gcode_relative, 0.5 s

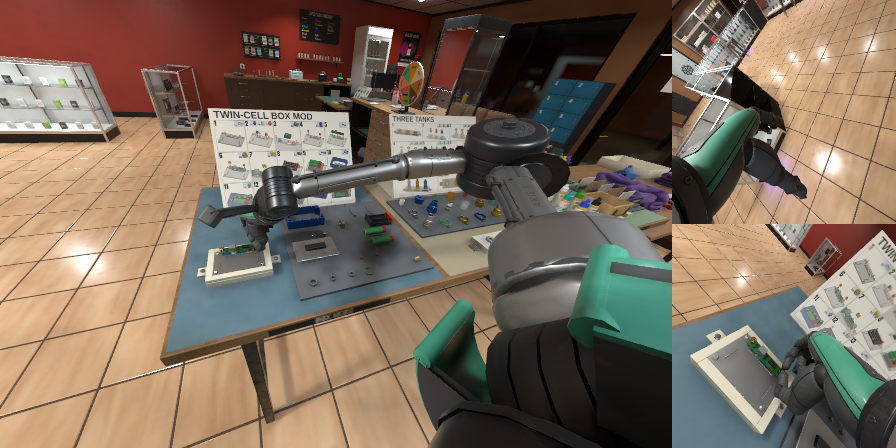R 535 -194 37, 5 1 -100, 100 -4 5, 0, tips 18 36 106, 19 56 107, 6 44 72, -10 40 65, -21 40 59. L 477 359 298, 0 0 -100, -85 -53 0, 96, tips 15 12 123, 21 -106 124, 4 -106 125, -13 -107 122, -28 -104 102. Base. Head -40 30. Camera 130 -59 400, 59 -56 -59, -64 -76 9

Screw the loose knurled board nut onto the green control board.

T1 G91 G1 X0.0 Y0.0 Z0.0 A0.0 B0.0 C0.0 S3.7
T1 M100 (thumb) -1.4 -2.5 0.6
T1 M100 (index) 0.4 4.1 0.7
